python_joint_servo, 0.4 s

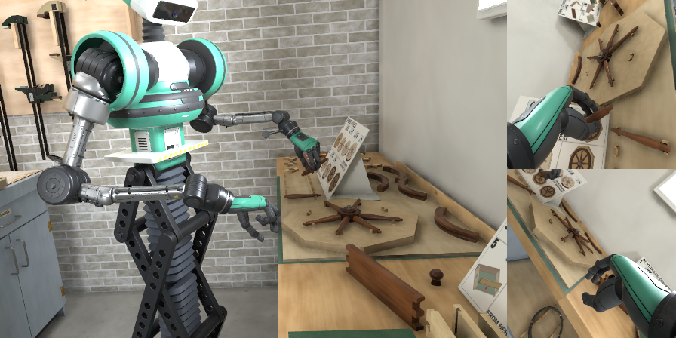R joints -22 22 -11 118 50 -38 -50, 367 -102 946, 36 20 -91, 58 71 39, 26, tips 15 26 124, 24 67 125, 6 67 125, -10 40 66, -21 39 60. L joints -41 36 29 124 52 -52 -35, 325 404 990, 16 22 -96, -88 48 -3, 15, tips 15 -32 124, 24 -62 125, 6 -61 125, -10 -41 59, -22 -41 54. Torso joints 446. Base. Camera 775 -974 1344, -43 87 -23, 90 43 -7
right.servo_j([-0.386, 0.387, -0.187, 2.059, 0.875, -0.662, -0.867])
right.gripper.move(0.026)
right.move_thumb(0.015, 0.026, 0.124)
right.move_index(0.024, 0.067, 0.125)
right.move_middle(0.006, 0.067, 0.125)
right.move_ring(-0.010, 0.040, 0.066)
right.move_little(-0.021, 0.039, 0.060)
left.servo_j([-0.712, 0.627, 0.507, 2.173, 0.914, -0.906, -0.619])
left.gripper.move(0.015)
left.move_thumb(0.015, -0.032, 0.124)
left.move_index(0.024, -0.062, 0.125)
left.move_middle(0.006, -0.061, 0.125)
left.move_ring(-0.010, -0.041, 0.059)
left.move_little(-0.022, -0.041, 0.054)
torso.move(0.446)
base.move(0.000, 0.000, 0.000)

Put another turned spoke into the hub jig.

right.servo_j([-0.386, 0.387, -0.187, 2.059, 0.876, -0.661, -0.868])
right.move_thumb(0.015, 0.027, 0.124)
right.move_middle(0.006, 0.068, 0.125)
right.move_ring(-0.010, 0.041, 0.066)
left.servo_j([-0.498, 0.498, 0.290, 2.248, 0.346, -1.103, -0.175])
left.gripper.move(0.000)
left.move_thumb(0.016, -0.037, 0.123)
left.move_index(0.023, -0.059, 0.124)
left.move_middle(0.006, -0.060, 0.125)
left.move_little(-0.021, -0.041, 0.053)
